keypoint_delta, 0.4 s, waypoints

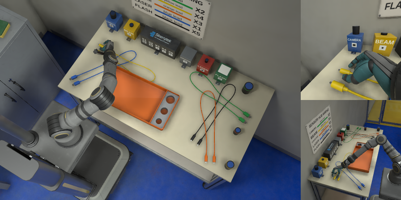R -325 1600 910, -62 68 38, 53 0 85, 15, tips 13 20 104, 13 59 105, 5 36 62. Base. Camera 1619, -3 94 34, 100 3 0

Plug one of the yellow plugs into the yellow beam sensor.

R498508501497501495502501503t500500500i500500500m500500500 B500500500
